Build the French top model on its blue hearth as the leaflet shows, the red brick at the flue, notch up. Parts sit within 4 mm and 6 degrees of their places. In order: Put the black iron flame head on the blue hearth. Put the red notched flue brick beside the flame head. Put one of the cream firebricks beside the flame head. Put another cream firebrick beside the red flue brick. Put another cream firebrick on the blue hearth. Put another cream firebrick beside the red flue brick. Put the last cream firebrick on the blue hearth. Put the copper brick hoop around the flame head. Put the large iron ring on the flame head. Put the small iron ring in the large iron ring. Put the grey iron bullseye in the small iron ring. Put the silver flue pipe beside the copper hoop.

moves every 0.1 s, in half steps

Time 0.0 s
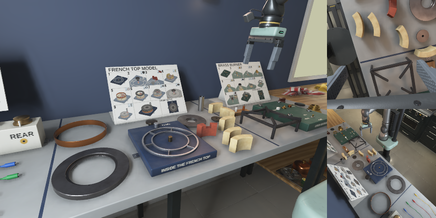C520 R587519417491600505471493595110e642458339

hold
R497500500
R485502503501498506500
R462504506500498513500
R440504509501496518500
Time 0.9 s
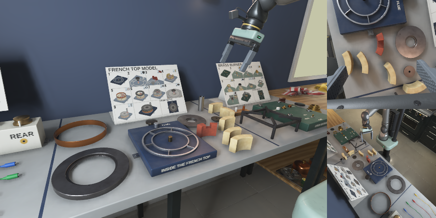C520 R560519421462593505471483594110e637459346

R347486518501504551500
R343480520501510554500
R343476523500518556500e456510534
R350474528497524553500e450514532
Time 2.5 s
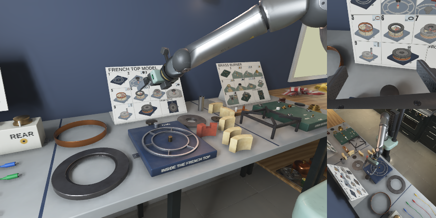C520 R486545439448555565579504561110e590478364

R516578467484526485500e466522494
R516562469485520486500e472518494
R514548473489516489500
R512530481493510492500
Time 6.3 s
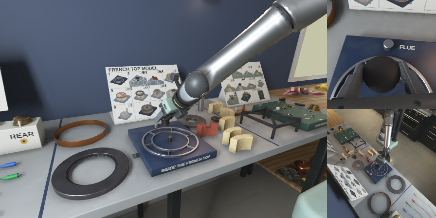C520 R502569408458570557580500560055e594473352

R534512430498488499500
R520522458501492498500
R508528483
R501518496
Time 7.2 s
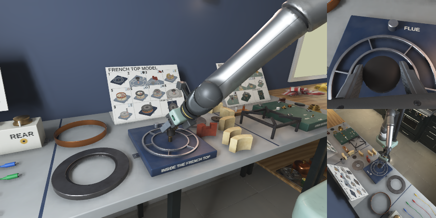C520 R506574400456571555577499563055e596472348

R498508499e491504493
R498508499
R500508500
R502510501
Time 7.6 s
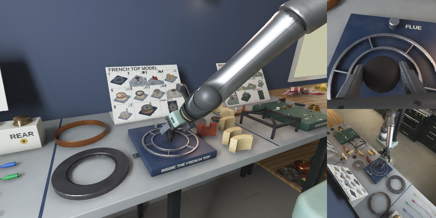C520 R505576400455570555577499563055e594472347

R503514500
R500498500
hold
hold
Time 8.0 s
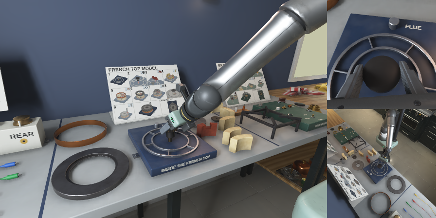C520 R505576400456571555577499563055e594472347

R501498498
hold
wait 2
R503498500
hold
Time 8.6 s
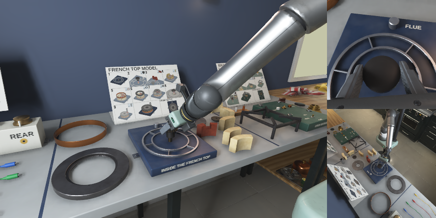C520 R505576400456571555577499563055e594472347

R501502498
R500506500
R501510498
R500500500500500500500
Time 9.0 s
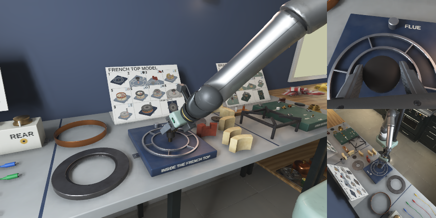C520 R506576400455570555577499563055e594472347

hold
hold
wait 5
R500502500
hold
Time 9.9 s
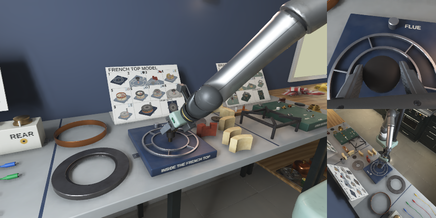C520 R506576400455570555577499563055e594472347

R500504500
R500504500498500499500
hold
hold
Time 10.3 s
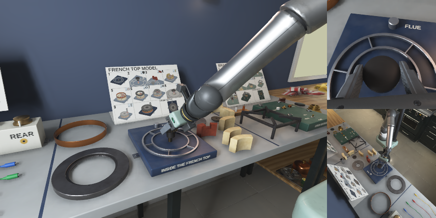C520 R505576400455570555577499563055e594472347

R501504498
hold
R500504497
R498504499
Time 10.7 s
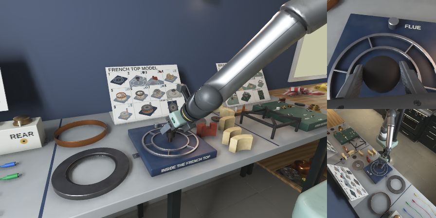C520 R506576400455570555578499563055e594472347

hold
R499504502
hold
hold
R502502501
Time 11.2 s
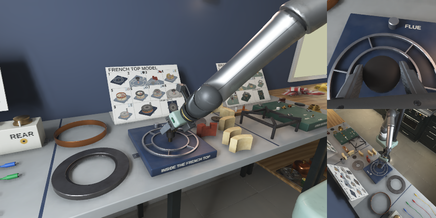C520 R505576400456571555577499563055e594472347

R503504502
R504504501
R504504498
R504504498
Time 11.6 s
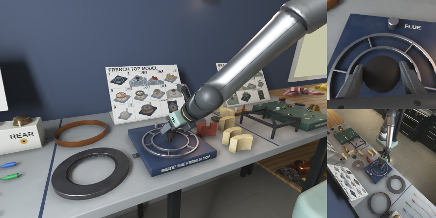C520 R506576400455570555577500563055e594472347

R502502497
R501502496
R498504496
hold
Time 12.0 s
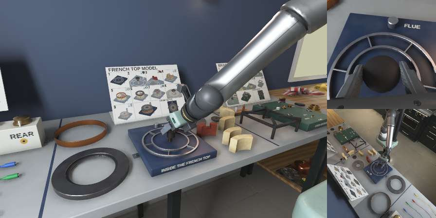C520 R506576400456570556578499563055e594472347

R495504496
R491502495
hold
R496504502
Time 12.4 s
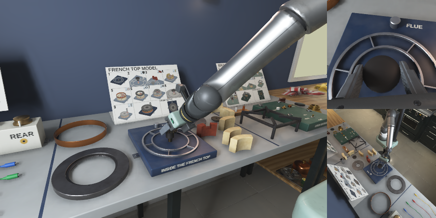C520 R505576399456571555578499563055e594472347

R501504506
R501502508
R501502508
R501502506
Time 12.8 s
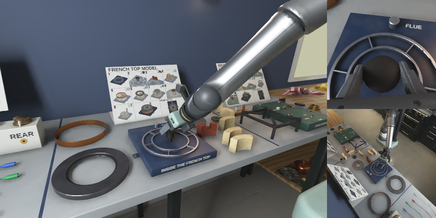C520 R505577400456571555577499563055e593473348

R500498500
R501500498
R501502498
R500504500
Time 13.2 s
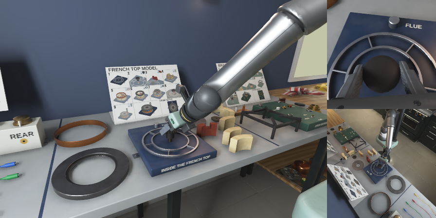C520 R505577400456571555577499563055e593473347

R500504500
R500504500
R500504500
R500504500
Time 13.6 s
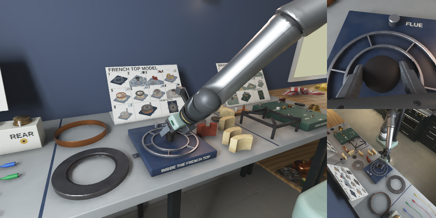C520 R505579400456571555577499563055e592473347

R500504500500500500500
R500504500
R500504500
R500504500498500499500
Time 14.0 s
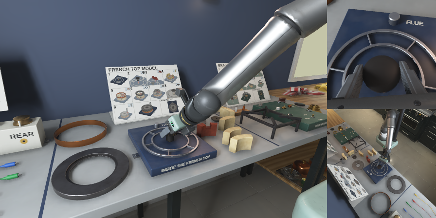C520 R505580400456571555577499563055e591474348

R500504500
R500504500
R500504500
R500504500
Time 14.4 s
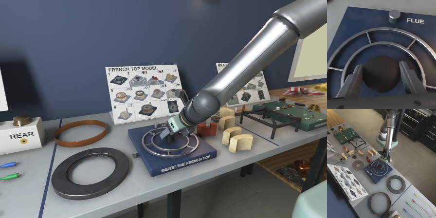C520 R505581400456572554577499563055e591474348

R500506500
hold
R500508500
hold
